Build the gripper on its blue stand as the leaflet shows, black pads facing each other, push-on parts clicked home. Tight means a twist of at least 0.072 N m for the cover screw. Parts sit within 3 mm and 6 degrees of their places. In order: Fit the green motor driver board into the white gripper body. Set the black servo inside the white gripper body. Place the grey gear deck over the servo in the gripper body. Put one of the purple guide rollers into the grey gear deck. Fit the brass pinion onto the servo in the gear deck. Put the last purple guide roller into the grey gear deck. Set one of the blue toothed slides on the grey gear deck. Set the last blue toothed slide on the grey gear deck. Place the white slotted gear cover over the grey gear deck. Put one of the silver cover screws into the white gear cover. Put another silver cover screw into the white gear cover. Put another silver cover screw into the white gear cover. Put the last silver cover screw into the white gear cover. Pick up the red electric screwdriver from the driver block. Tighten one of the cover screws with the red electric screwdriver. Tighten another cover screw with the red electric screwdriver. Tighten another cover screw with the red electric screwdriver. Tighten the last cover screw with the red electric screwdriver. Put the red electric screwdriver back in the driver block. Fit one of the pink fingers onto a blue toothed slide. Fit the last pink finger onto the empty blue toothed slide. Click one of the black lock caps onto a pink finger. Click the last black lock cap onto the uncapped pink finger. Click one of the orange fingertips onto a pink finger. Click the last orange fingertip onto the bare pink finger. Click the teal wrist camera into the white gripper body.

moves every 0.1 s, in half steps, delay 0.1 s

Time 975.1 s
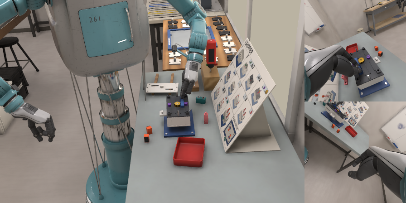C531 R397663478500600500598500480010t515529625i515564625m507544574e327585526 L515672547467594494496505600000t515464625i516446626m506456566e538623646

L500500500
hold
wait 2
L501500502t501495498i501505498
Lt500498500i500502500
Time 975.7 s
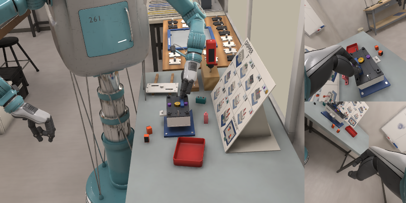C531 R397663478500600500598500480010t515529625i515564625m507544574e327585526 L515672547468594493496505600000t515464624i516446626m506456566e538623646

Lt500501500i500499500
Lt500501500i500499500
Lt500502500i500499499
Lt500502500i499495500
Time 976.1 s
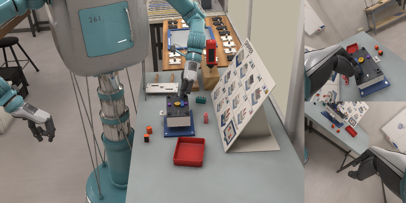C531 R397663478500600500598500480010t515529625i515564625m507544574e327585526 L515672547468594493496505600000t515466625i516446626m506456566e538623646

Lt500504500i498489500m500500501
Lt500504499i498486499m500501504
Lt500502499i499493498m500500506
Lt500499500i500499499m500500502
